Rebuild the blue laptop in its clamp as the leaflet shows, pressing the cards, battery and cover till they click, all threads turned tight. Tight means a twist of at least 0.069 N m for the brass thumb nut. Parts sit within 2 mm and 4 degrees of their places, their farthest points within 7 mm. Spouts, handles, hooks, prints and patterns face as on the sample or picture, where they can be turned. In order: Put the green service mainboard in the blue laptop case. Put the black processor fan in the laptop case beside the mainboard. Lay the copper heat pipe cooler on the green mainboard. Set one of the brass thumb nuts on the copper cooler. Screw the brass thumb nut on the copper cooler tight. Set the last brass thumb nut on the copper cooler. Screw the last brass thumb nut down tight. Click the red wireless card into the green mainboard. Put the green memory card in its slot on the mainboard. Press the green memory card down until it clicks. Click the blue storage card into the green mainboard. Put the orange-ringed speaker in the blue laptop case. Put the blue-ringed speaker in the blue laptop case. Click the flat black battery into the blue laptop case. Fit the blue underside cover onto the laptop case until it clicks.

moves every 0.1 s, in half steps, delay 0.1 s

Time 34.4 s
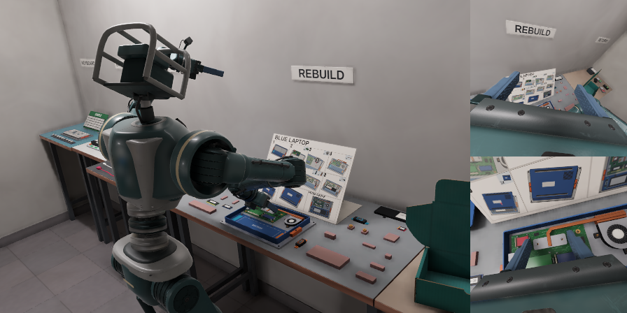C521 R511700623550573546569498427070e528631544 L479564633592538510515489402110e390597662

R500470500
hold
hold
R500500500
R500498500500502500460
R506482496497504501460
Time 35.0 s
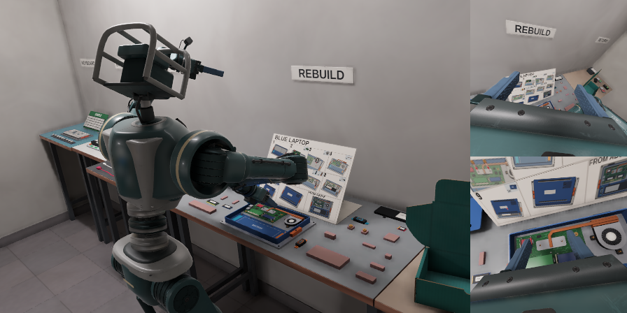C521 R511695623551573546569498427070e529628544 L479564633592538510515489402110e390597662

R519460489496510503460
R552460468493524510465
R588476443489542517500e537476456
R610492432488554521500e537480447
R612498428488558523500
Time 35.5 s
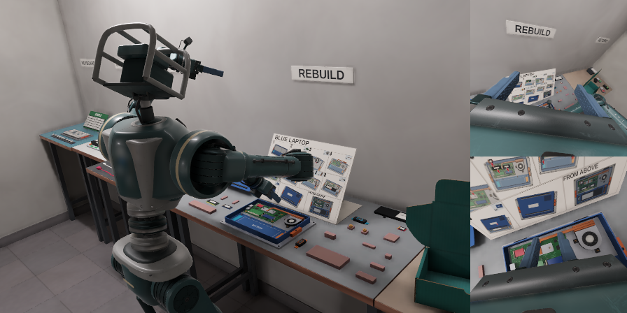C521 R522689616552579533555499416031e534624539 L479564633592538510515489402110e390597662

R610502427491558527500
R606504430493560528500
R603504433497560530500
R598502437499560529500
R600500438502560528500
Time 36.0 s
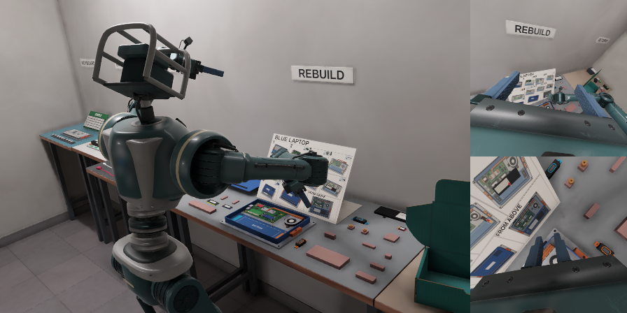C521 R550689597539592501504499400023e541622524 L479564633592538510515489402110e390597662

R600502438505560527500
R603502437510558525500
R604502438513558524500
R605510441513556522500
R598524446514554521500
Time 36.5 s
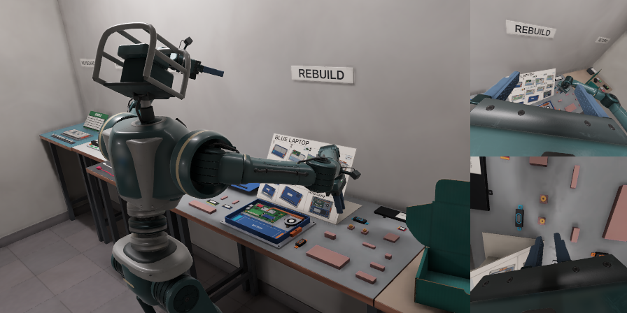C521 R577689580512599493451500413023e544622515 L479564633592538510515489402110e390597662

R571540461512540512500
R536554482506522505500
R511542496504508502500
hold
hold
